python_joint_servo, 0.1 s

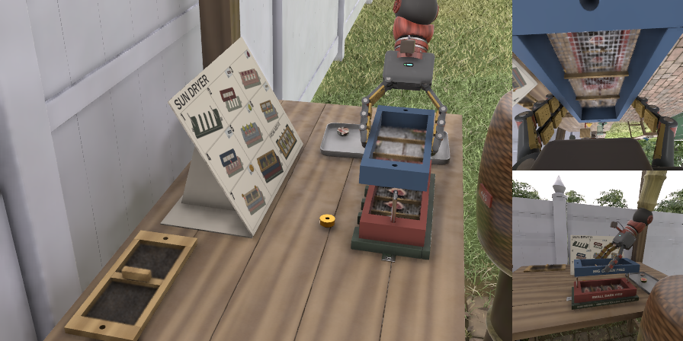R joints 18 6 28 130 73 42 24, 413 64 156, 21 60 -77, -94 33 0, 115. Torso joints 283. Camera 737 1114 672, -4 -88 -47, -100 6 -2
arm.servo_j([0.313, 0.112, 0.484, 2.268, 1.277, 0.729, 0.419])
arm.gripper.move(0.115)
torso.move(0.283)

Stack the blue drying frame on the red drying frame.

arm.servo_j([0.304, 0.117, 0.505, 2.266, 1.305, 0.725, 0.391])
arm.gripper.move(0.104)
